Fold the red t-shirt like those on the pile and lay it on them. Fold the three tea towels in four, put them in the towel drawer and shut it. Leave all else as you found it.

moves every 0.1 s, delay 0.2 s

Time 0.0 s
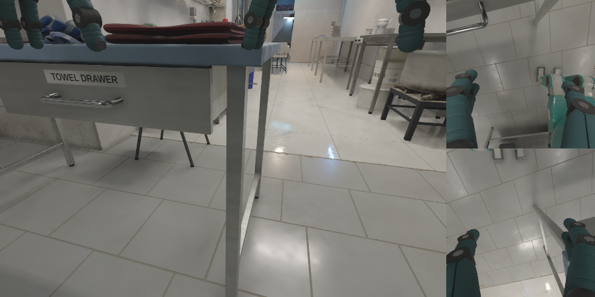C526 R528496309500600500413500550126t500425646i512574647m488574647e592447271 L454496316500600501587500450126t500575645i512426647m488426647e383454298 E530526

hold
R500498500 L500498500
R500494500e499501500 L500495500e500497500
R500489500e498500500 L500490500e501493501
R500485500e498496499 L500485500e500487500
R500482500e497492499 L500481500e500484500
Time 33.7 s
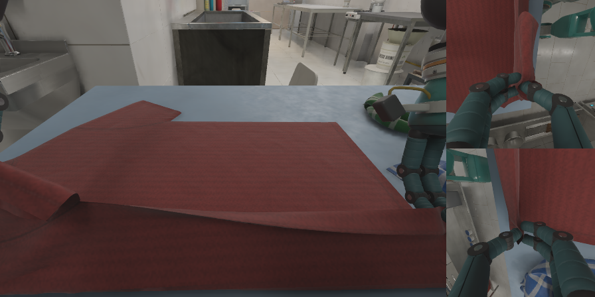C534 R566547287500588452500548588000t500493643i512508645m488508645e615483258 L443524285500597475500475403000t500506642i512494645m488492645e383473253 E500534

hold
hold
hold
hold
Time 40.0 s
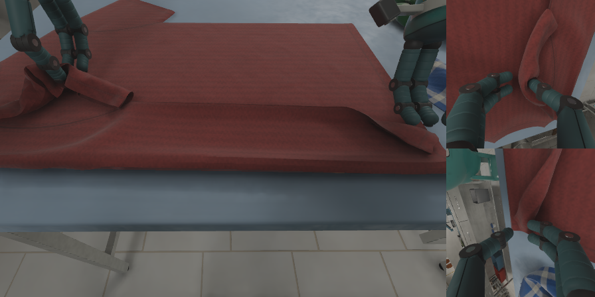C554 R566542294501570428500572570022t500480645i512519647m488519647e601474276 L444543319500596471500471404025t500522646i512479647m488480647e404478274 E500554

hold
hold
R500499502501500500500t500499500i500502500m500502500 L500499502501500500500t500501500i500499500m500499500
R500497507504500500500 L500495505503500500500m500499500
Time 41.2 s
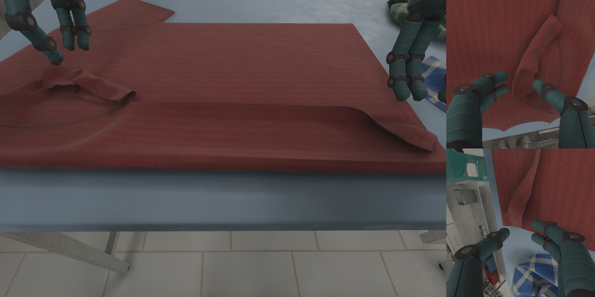C554 R566539303501580440500560580033t500474646i512525647m488525647e602470277 L444537325500598482500482402038t500528646i512472647m488473647e402475274 E500554

R501485519515500501500 L500483503508500500500
R501484519516500500500 L500483502508500500500
R501485520516500500500 L500483502507500500500
R501485521515500500500e509483496 L500483503507500500500
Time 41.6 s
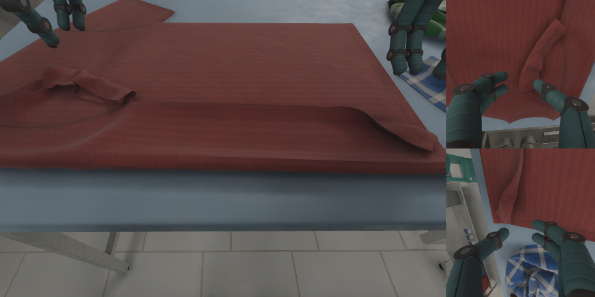C554 R566535310500589454499546589035t500473646i512525647m488525647e605465276 L445532328500600492500492400039t500529646i512472647m488472647e399473273 E500554

R500485520515500500500 L500484503508500500500
R500485519516500500500 L500484502508500500500
R500484520516500500500 L500483502508500500500
R501485520516500501500 L500483503508500500500
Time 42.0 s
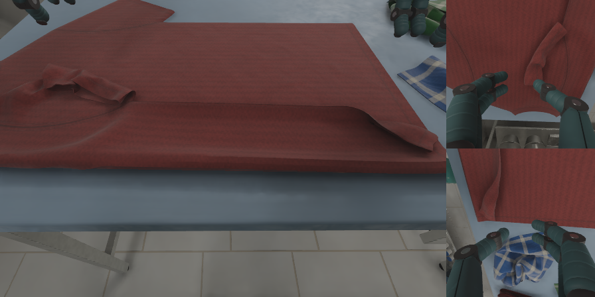C554 R567528320500597476499524597035t500473646i512525647m488525647e609458274 L445524329500600503500503400039t500529646i512472647m488472647e395469271 E500554

R500489516513500501500 L500487503506500500500
R500494508 L500493501e497493498
hold
hold
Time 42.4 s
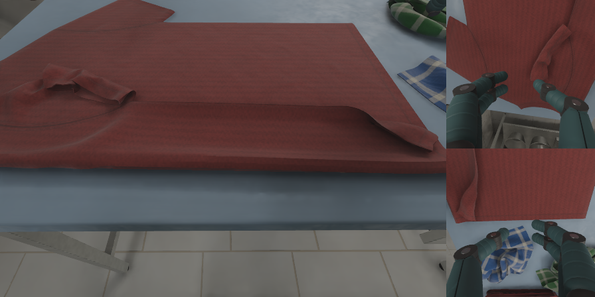C554 R567522328500600499499501600035t500473646i512525647m488525647e613454271 L445517331500599515500515401039t500529646i512472647m488472647e392466269 E500554

hold
L500500500
R500500499t500497500i500503500m500503500 L500500500t500503500i500497500m500497500
R498504490501502500500t500496500i500504500m500504500 L500505495500503500500t500504500i500496500m500496500
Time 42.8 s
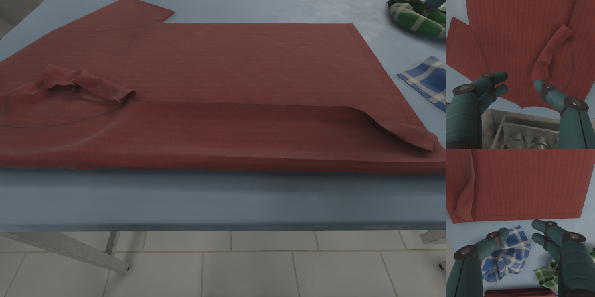C554 R567522329500600500499500600035t500473646i512525647m488525647e613454271 L445517330500599515500515401039t500529646i512472647m488472647e392465269 E500554

R496508478502505500500t500498500m500503500 L500511490499506500500t500503500i500498500m500497500
R495510472502507500500t500495500i500506500m500506500 L499514487499507501500t500505500i500495500m500495500
R494510472502507501500t500498500i500503500m500503500 L499514486499507501500t500503500i500497500m500497500
R494510473502506501500t500492500i500507500m500507500 L500514487499507501500t500506500i500493500m500493500
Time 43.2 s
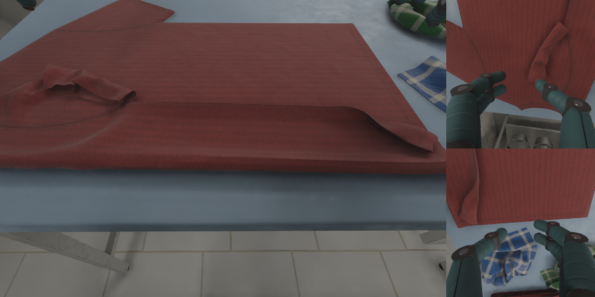C554 R566524323500600502504498600041t500470646i512529647m488529647e615454269 L445520328501599514494514401046t500532646i512469647m488469647e391466268 E500554

R495510473502506500500t500497500i500502500m500502500 L500514487498508501500t500503500i500497500m500497500
R494510472502507500500t500492500i500508500m500508500e509499491 L500514487498508501500t500507500i500493500m500493500
R494510472502507501500t500498500i500503500m500503500e508499491 L500514487499508501500t500503500i500497500m500497500
R494510473502506501500t500491500i500510500m500509500e508501491 L500514486499507501500t500508500i500492500m500492500
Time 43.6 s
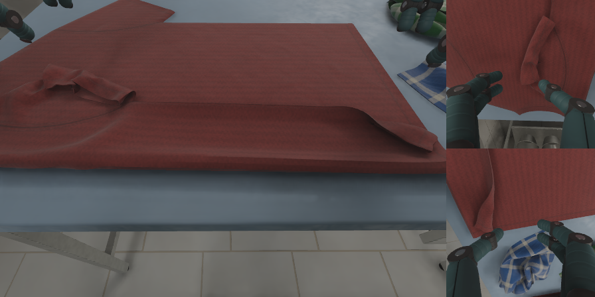C554 R563529311500600505514495599052t500464646i512534647m488534647e620455264 L445526322500599512483512402056t500537646i512464647m488464647e388469266 E500554

R495510473502506501500t500497500i500503500m500503500 L499513487499507501500t500503500i500497500m500497500
R495510473502506501500t500490500i500510500m500510500 L499514487499508501500t500508500i500492500m500492500
R495510474502506500500 L500514488499507500500
R497512486501504500500i500506499 L501515494499504500500
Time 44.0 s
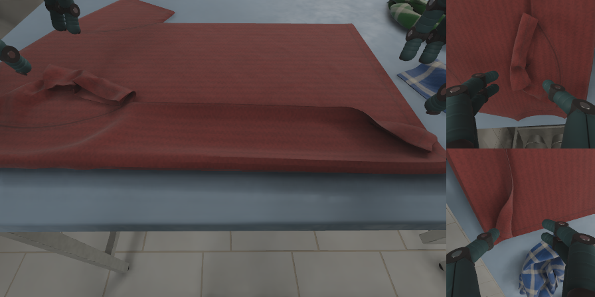C554 R561533299500600509524492597066t500458646i512541647m488541647e624456260 L444532316500599511471511405069t500544646i512458647m488458647e386471263 E500554

R500514499 L501516500
R501515506 L501516504
R502515506 L501516504
R502515506 L501516503
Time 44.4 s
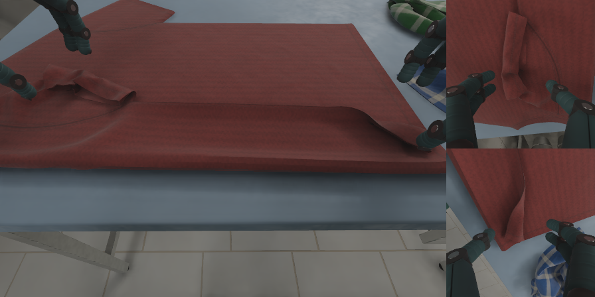C554 R560540295500599510529490595080t500451646i512548646m488548647e625460259 L445540314500599510466509406079t500549646i512453647m488452647e387475262 E500554

R502514506 L501515504
R502510507 L503509507
R503504509 L504503511
R503501510 L505500513
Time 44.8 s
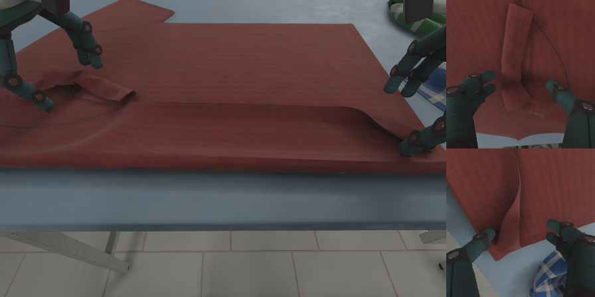C554 R561545297500600510529490595080t500451646i512548646m488548647e624463259 L445546316500600510466509406079t500549646i512453647m488452647e388478263 E500554

R503500510 L504500513
R503500510 L504500513
R503501510 L504501513
R503501510 L504500512
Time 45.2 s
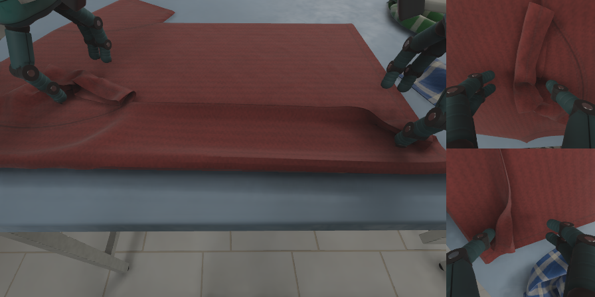C554 R562546301500599510529490595080t500451646i512548646m488548647e623463260 L447546321500600510466509406079t500549646i512453647m488452647e392479265 E500554

R504501510 L504500512
R504500510 L505499513502501500500
R504500512 L506499514504501500500
R504500513 L505498515505500500500
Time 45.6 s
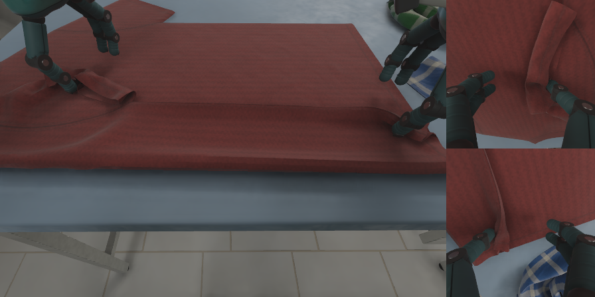C554 R564546306500599510529490595080t500451646i512548646m488548647e623464261 L449546327500599510466510406079t500549646i512453647m488452647e396479269 E500554

R505500513e497497504 L505498514505500500500
R505500513 L505498514505500500500
R504500513 L505498515505500500500
R504500513 L506498515505500500500
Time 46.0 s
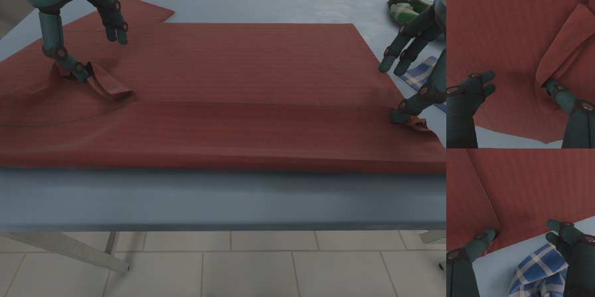C554 R566546311500599510529490595080t500451646i512548646m488548647e621463262 L451545333500599517466516407079t500549646i512453647m488452647e399480271 E500554

R505500513 L506498514505500500500
R505500513 L505498514505500500500e506497505
R504500513 L505498514505500500500
R504500512 L505498514505500500500
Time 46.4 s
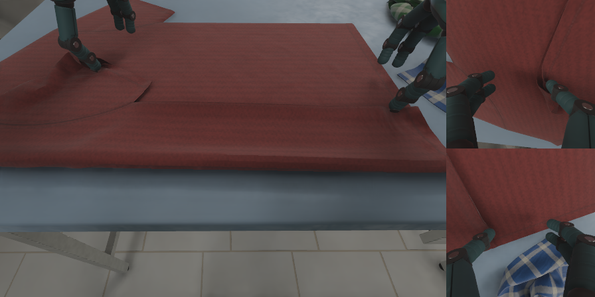C554 R568546317500599510529490595080t500451646i512548646m488548647e620464263 L454544340500597524466523409079t500549646i512453647m488452647e401480272 E500554

R505500512 L505499514504500500500
R505500513 L505498515505500500500
R504499513t500503500i500497501m500498500 L505497514505500500500t500499500
R501492511499497499500t500506500i500496501m500497500 L502490510504497499500t500495500i500503500m500503500
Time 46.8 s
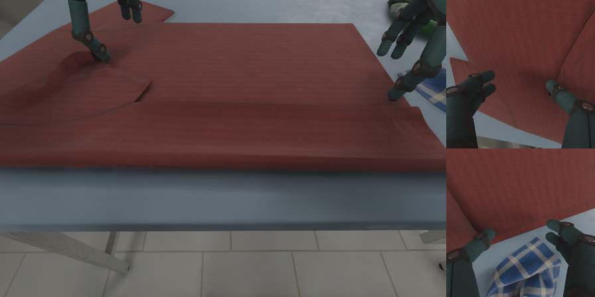C554 R570546323500599510529490595080t500451646i512548646m488548647e619464265 L456543347500595531466529411079t500549646i512453647m488452647e404479274 E500554

R498484509498493499500t500503500i500497500m500499500 L498482506503495498500t500497500i500502500m500502500
R496480509498492499500t500503500i500496500m500496500 L495479504502494498500t500494500i500504500m500504500
R496480509498492499500i500496500m500496500 L495480504502494498500t500500499i500502500m500502500
R496480509498491499500t500502500i500495500m500496500 L496479504502494498500t500498500i500503500m500503500
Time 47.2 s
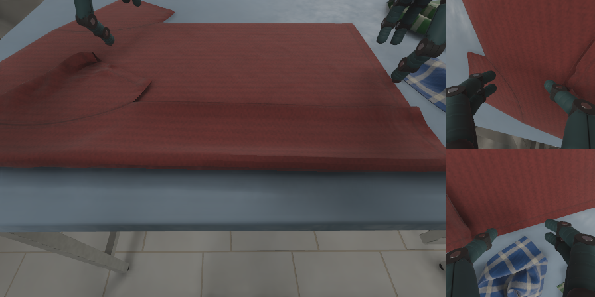C554 R570541327500600508522492597073t500455646i512544647m488546647e616463267 L456538351500593536471535411074t500546646i512454647m488454647e405478275 E500554

R496481508498491499500t500504500i500495500m500496500 L496479504502494498500t500489499i500511499m500511499
R497488505498495500500t500504500m500495500 L498487502501496498500t500497500i500502500m500502500
R499496502m500498500 L500496501t500503500i500498500m500498500
R500499501500500500500t500510499i500492499m500492499 L500500500500500500500t500506500
